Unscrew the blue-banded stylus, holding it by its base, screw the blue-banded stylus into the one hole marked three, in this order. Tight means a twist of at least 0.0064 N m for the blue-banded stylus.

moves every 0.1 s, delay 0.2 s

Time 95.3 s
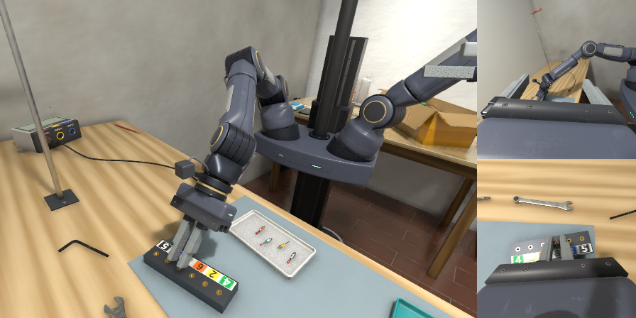C527 R480591326455577454429500570014e514522427 L583503356405507530530532590110e662481412

R500500503501513500500
R501500503500504500496
hold
hold
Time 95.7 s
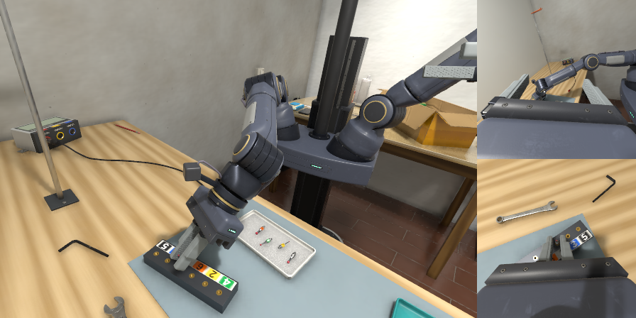C527 R480590326444577469452500588014e521533422 L583503356405507530530532590110e662481412

hold
R499500502500500500497
hold
R499499502500500500497
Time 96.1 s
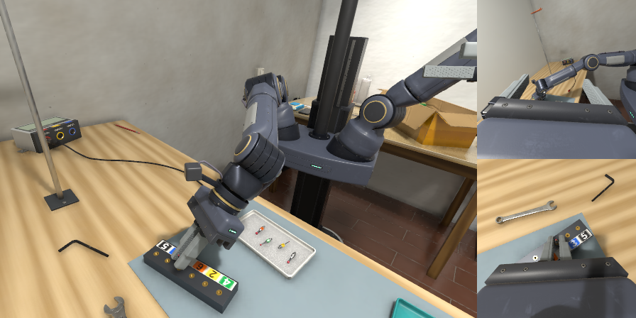C527 R480591326444576469452501588010e521533422 L583503356405507530530532590110e662481412

hold
R499499501500497500500
R499499501500487500506
R499500501500476500500
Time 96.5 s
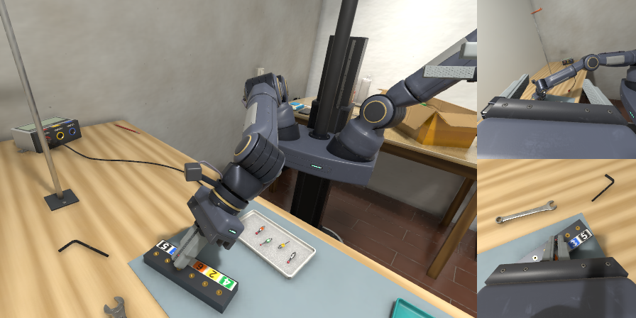C527 R480591326444577469452500588006e521533422 L583503356405507530530532590110e662481412

R500500501500469500500e470467518
R500500501500465500500
R500500501500464500500
R501500501500464501500
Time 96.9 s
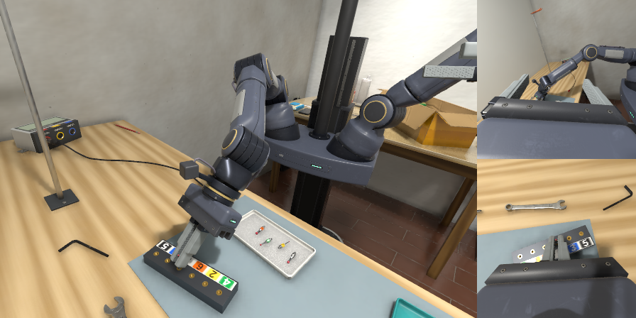C527 R480591326456577453427500568006e511520428 L583503356405507530530532590110e662481412

R501500501500464501500
R501500501500465500500
R501500501500466500500
R501499501500466501500
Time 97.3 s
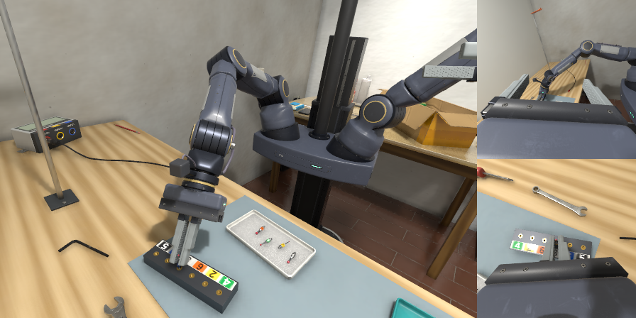C527 R481591326491577436401500514006e488525439 L583503356405507530530532590110e662481412

R501499501499469501500
R500499501499474500500
R500499502499484500500
hold
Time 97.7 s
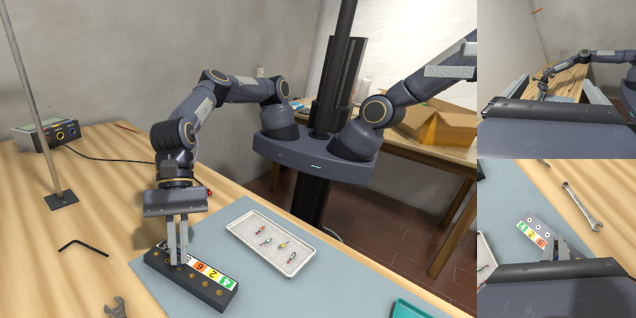C527 R481591326518577439404500471006e485537439 L583503356405507530530532590110e662481412

R500499502500500500500
hold
hold
R500499502500500500510
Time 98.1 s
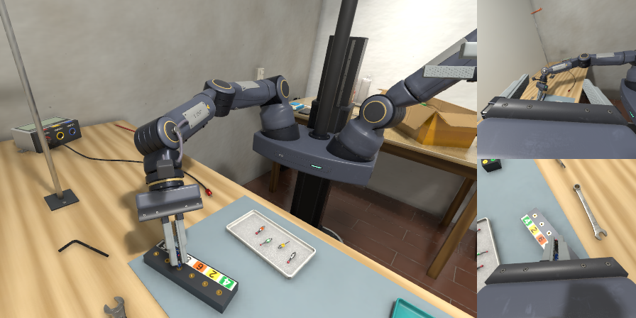C527 R481591326527576441409500458006e489542436 L583503356405507530530532590110e662481412

R500499502500500500508
hold
hold
R500499501500501500500
R500499501500511500500
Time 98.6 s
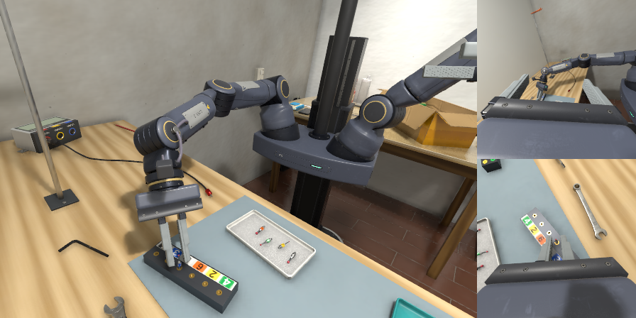C527 R481591326527576441409500458016e489542436 L583503356405507530530532590110e662481412

R500499501500521500500
R498499502500527500500e493469511
R499499501500531500500
R499499502500534500500
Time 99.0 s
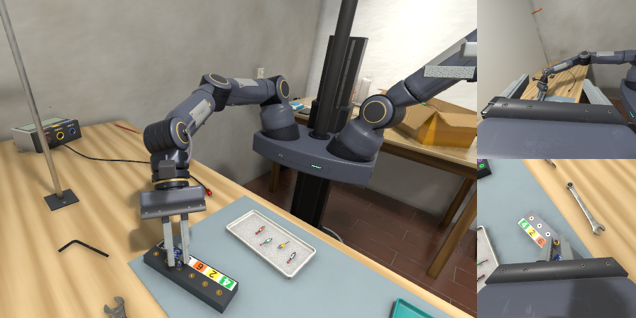C527 R481591326514577437402500479014e485533440 L583503356405507530530532590110e662481412

R499499502500536500500
R499499502500537500500
R499499501500538500500
R498498501500541500500
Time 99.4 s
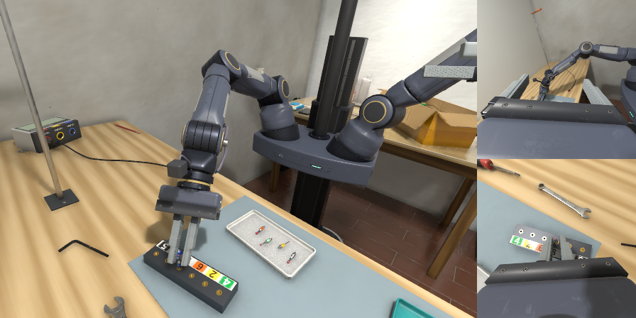C527 R481591326485577438403500523014e493521437 L583503356405507530530532590110e662481412

R499498502499540500500
R500498502499533500500
R500499502500527500500
R501500503500515500500
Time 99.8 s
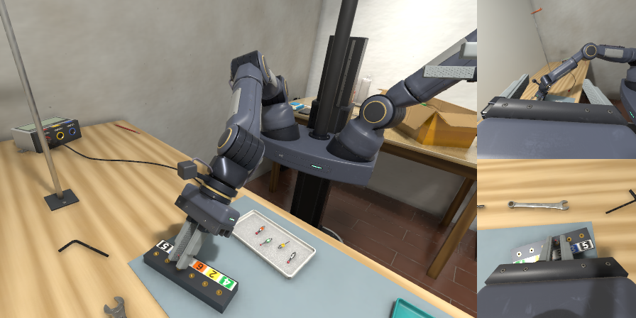C527 R480591326453577456431500573014e513522427 L583503356405507530530532590110e662481412

R501500503500505500496
hold
hold
R500500502500500500497
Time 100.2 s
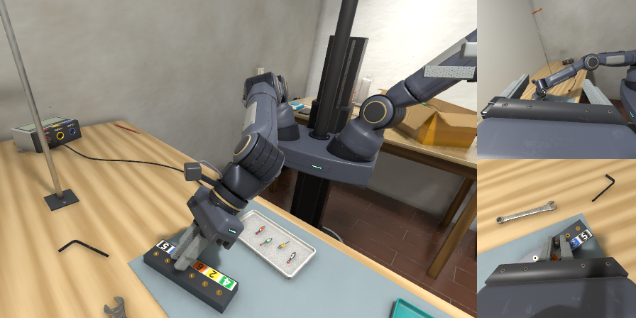C527 R480590327444577469452501588014e521533422 L583503356405507530530532590110e662481412

hold
R500499502
R500499502500498500497
R500499501500489500500
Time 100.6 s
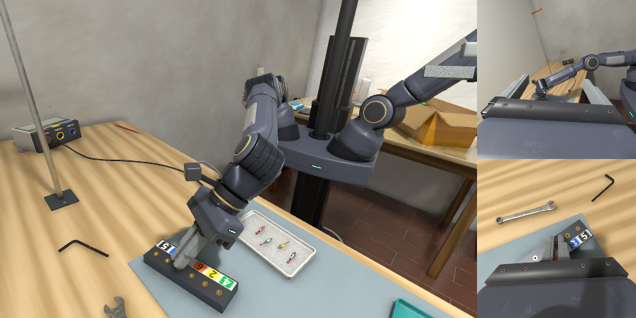C527 R480591326444577469452501588006e521533422 L583503356405507530530532590110e662481412

R500499501500478500500
R500500501500470500506e471465517
R500500501500466500500
R501500502501465500500
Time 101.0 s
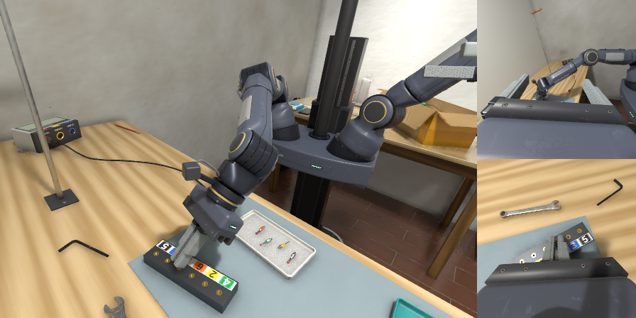C527 R480591326452576457433500574006e512521428 L583503356405507530530532590110e662481412

R501500502501463500500
R501500502500465500500
R501500501500465500500
R501500501500466501500
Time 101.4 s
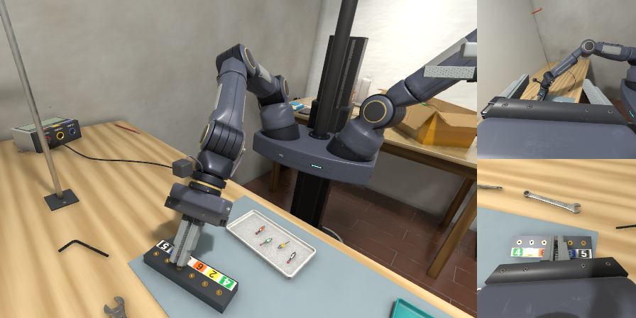C527 R481591326477577440407500536006e498518435 L583503356405507530530532590110e662481412

R501499501500466500500
R500499501500468500500
R500499501499473500500
R500500501499482500500
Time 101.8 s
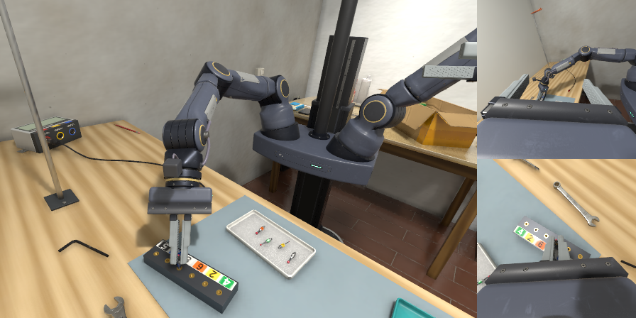C527 R481590326510577437401500484006e485533440 L583503356405507530530532590110e662481412

R500500501
hold
hold
R500498502
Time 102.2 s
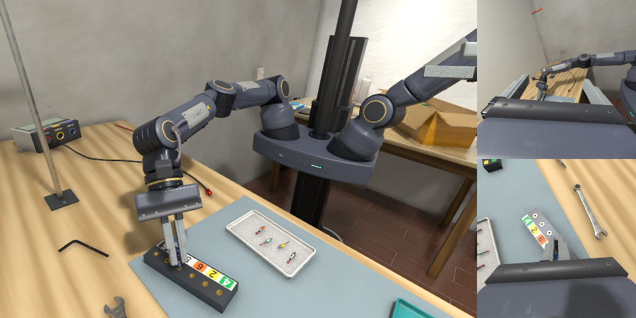C527 R481590326528576442409500458006e490542435 L583503356405507530530532590110e662481412

R500497502
hold
hold
hold
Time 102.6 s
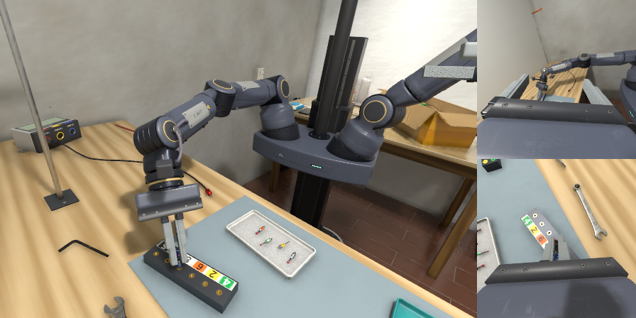C527 R481590326527577442409500458006e489542435 L583504356405507530530532590110e662481412

hold
hold
hold
R500497501499500500510
R500497502499500500508
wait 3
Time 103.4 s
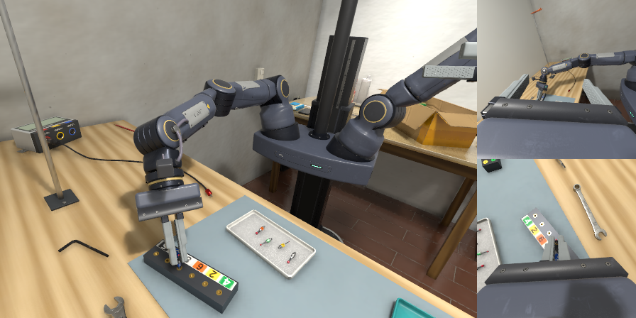C527 R481590326527577441409500458007e489541436 L583503356405507530530532590110e662481412

hold
R500501501500506500500
R499501501500516500500
R499501501500524500500
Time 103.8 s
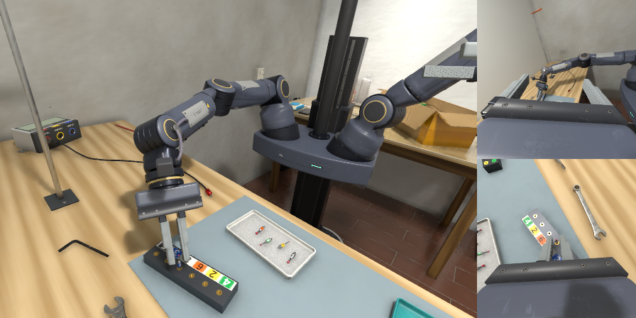C527 R481590326525576440408500461014e487540437 L583503356405507530530532590110e662481412

R499501502500529500500e501466505
R499500502500533500500
R499499502500536499500
R499499501500536499500
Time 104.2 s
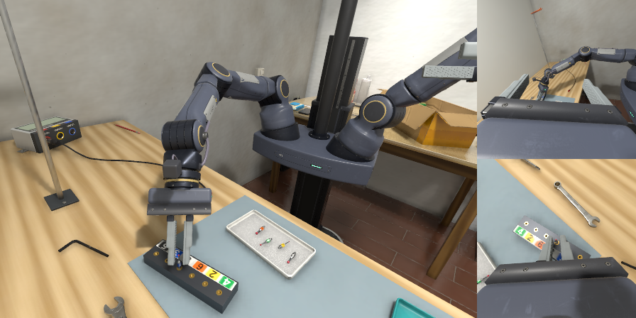C527 R481591326502577436400499496014e485531440 L583503356405507530530532590110e662481412

R498499501500537500500
R498499502500540500500
R499498502500543500500
R499497502500537501500
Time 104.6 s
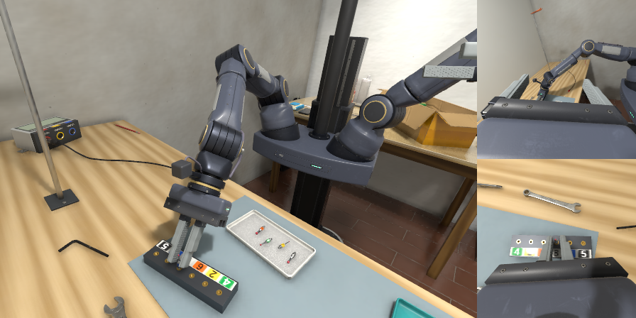C527 R480591326469577444413500549014e500518434 L583503356405507530530532590110e662481412

R500499502500531501500
R500500503500521500500
hold
R500499502500502500496
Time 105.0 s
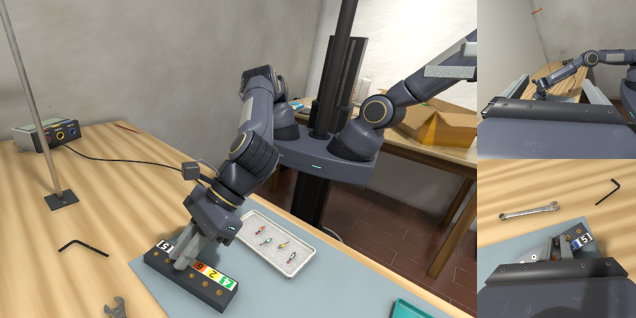C527 R480591326445576466448500585014e518528424 L583503356405507530530532590110e662481412

hold
hold
R500499502
hold
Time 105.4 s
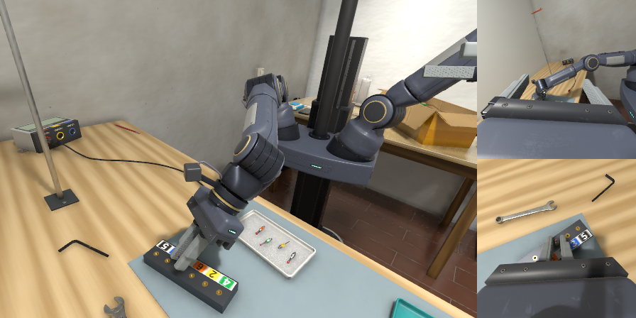C527 R480591326444577469452500588014e521533422 L583503356405507530530532590110e662481412

R500499502500500500497
hold
R500499502500500500497
hold
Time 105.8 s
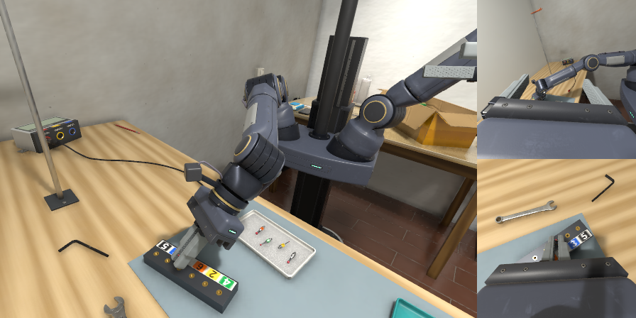C527 R480591326444577469452500588007e521533422 L583503356405507530530532590110e662481412

hold
R499499501500494500506
R499499501500484500500
R499499501500474500500
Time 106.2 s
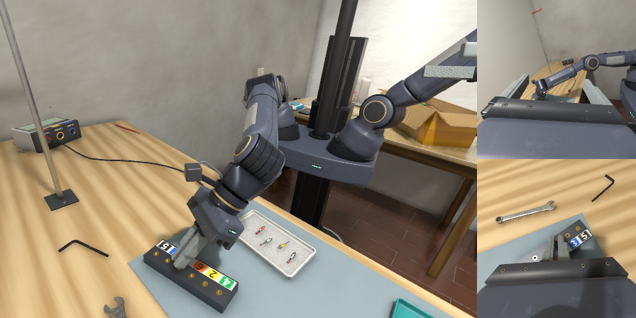C527 R480591326444576468451500587006e521533422 L583503356405507530530532590110e662481412

R500500501500467500500
R500500501500465500500
R501500502500464500500
R501500502500464500500
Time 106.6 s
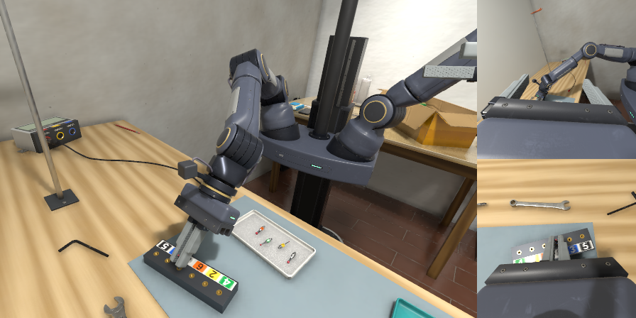C527 R480591326461576448420500560006e510520429 L583503356405507530530532590110e662481412

R501500501501465500500
R501500501500465501500
R501499501499465501500
R501499501500466500500
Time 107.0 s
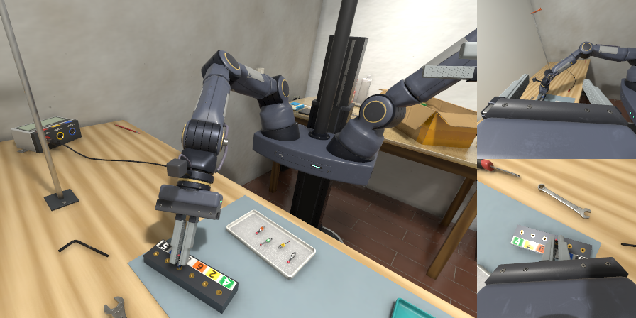C527 R481591326497577436400500504006e487527440 L583503356405507530530532590110e662481412

R500499501500471500500
R500499502499477500500
R500499502499488500500
hold
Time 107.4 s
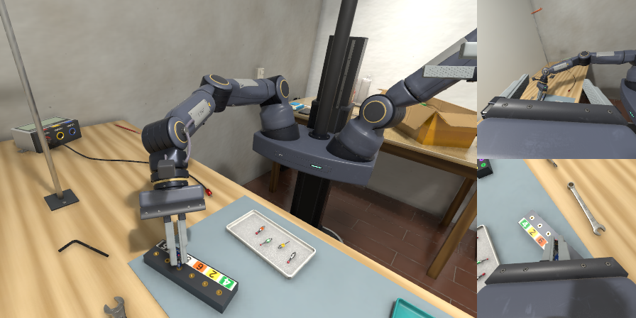C527 R481591326523577440407500464006e486539438 L583503356405507530530532590110e662481412

hold
R500498502
R500497502
hold
hold
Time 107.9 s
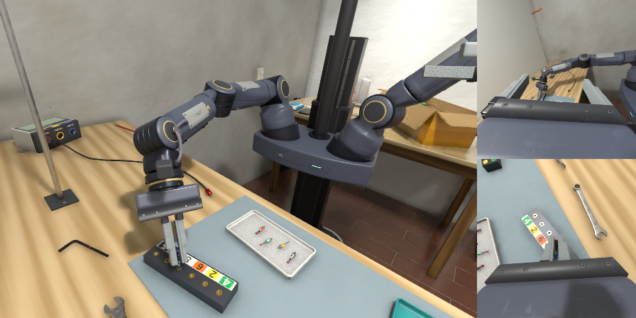C527 R481590326527577442409500458006e489542435 L583503356405507530530532590110e662481412

hold
hold
hold
R500497502
hold
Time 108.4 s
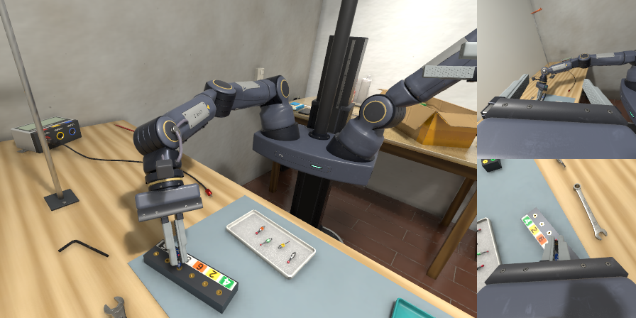C527 R481590326527577442409500458006e489542435 L583503356405507530530532590110e662481412

hold
hold
R500498502499500500510
R500498502499500500508
R500498502500500500500
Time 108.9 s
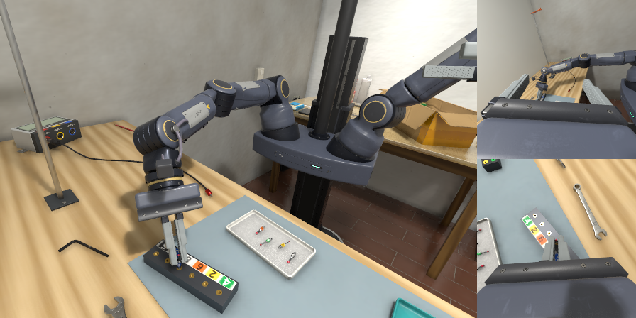C527 R481590326527577442409500458006e489542435 L583503356405507530530532590110e662481412

R500498502
hold
hold
R500500501500506500500
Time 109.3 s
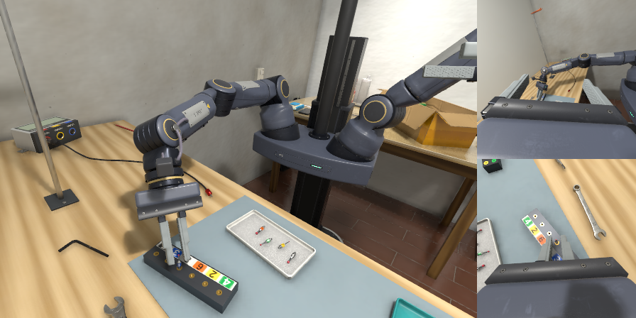C527 R481590326527577442409500458014e489542436 L583503356405507530530532590110e662481412

R499501501500516500500
R499501502500524500500e487473513
R499501502500529500500
R500500501500534500500
